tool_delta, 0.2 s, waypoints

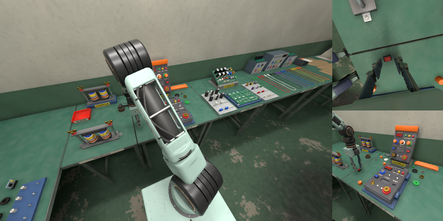R -201 640 500, 0 100 -1, -39 1 92, 42. Base. Camera 682, 0 72 69, 100 0 0

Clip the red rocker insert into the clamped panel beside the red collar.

R500500509500500500500
